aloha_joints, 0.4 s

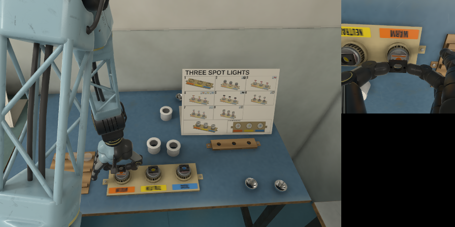R joints 19 30 11 139 -28 12 -70, 472 -63 71, 0 0 -100, 2 100 0, 31, tips 0 -29 157, 30 94 176, 0 26 160, -30 96 176. Torso joints 541. Base. Camera -16 -194 873, 69 -7 -72, -8 -100 2
[0.324, 0.530, 0.193, 2.428, -0.489, 0.215, -1.226, 0.20, 0.000, -0.029, 0.157, 0.030, 0.094, 0.176, 0.000, 0.026, 0.160, -0.030, 0.096, 0.176, 0.541, 0.000, 0.000, 0.000]

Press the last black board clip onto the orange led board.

[0.286, 0.558, 0.156, 2.427, -0.507, 0.185, -1.207, 0.11, 0.000, -0.024, 0.156, 0.030, 0.094, 0.176, 0.000, 0.019, 0.157, -0.030, 0.096, 0.176, 0.541, 0.000, 0.000, 0.000]
